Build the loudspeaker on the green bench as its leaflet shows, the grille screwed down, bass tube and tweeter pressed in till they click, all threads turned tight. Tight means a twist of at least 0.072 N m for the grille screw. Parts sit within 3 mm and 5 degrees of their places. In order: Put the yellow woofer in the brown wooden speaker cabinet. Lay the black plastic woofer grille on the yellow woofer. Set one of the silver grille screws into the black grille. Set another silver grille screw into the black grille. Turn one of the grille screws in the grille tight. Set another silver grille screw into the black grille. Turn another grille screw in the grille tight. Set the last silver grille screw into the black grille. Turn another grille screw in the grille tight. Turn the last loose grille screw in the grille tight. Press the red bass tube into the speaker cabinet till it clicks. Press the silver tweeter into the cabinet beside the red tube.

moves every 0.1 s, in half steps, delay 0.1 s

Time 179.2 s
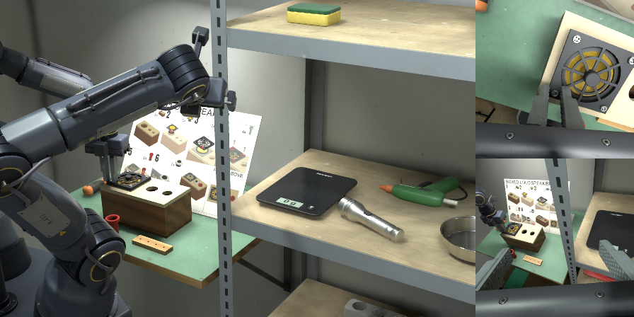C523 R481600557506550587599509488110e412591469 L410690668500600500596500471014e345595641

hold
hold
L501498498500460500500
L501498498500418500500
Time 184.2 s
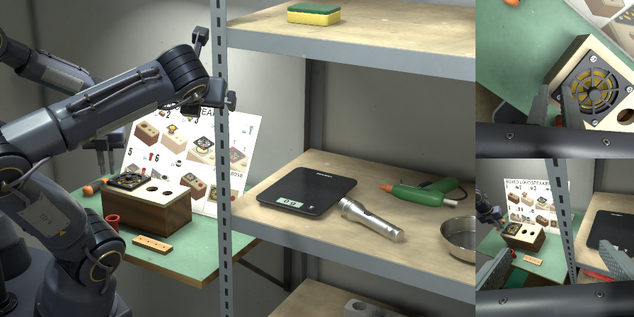C523 R481600557506550587599509488110e412591469 L407686671500600508600500503014e353585629

Le528486474
Le528488474
Le529490476
Le530490474
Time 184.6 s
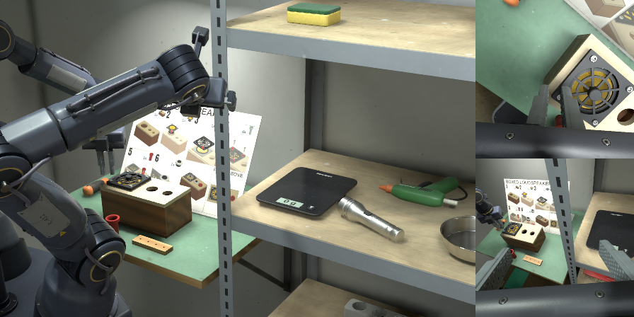C523 R481600557506550587599509488110e412591469 L407686671500600508600500503014e359583624

L497498501503502499536e528490474
L487494518513506500500e511488477
L476490537527510500500e492488479
L469490547534514498500
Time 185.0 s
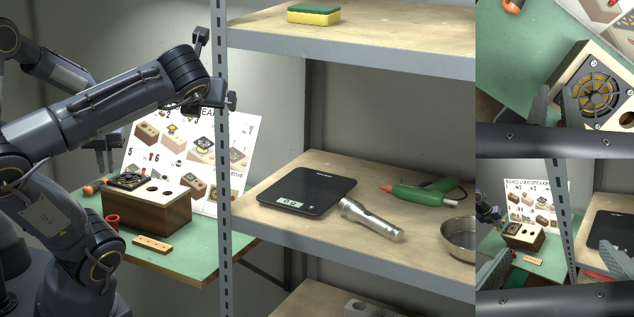C523 R481600557506550587599509488110e412591469 L404685676501598521600500497023e362581619

L469492547534514498500
L468494549535514497500
L470498548535514497500
L471502546535514497500
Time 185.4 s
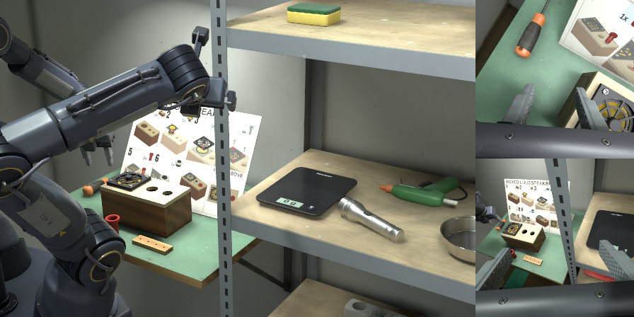C523 R481600557506550587599509488110e412591469 L398684686506591542599500488050e359579615

L471506546536514495500
L474516541532514493500
L479526534530514492500e645532470
L483530532533516491500e689566471
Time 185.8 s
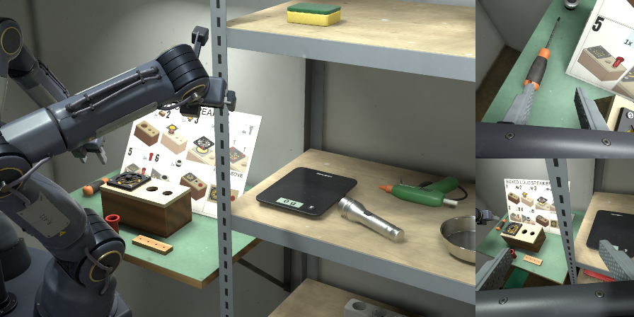C523 R481599557506550587599509488110e412591469 L392689696517576563597499475050e376581611

L485524531536516490500e674594492
L484526532536514489500
L483532532536514486500
L484534528533514487500
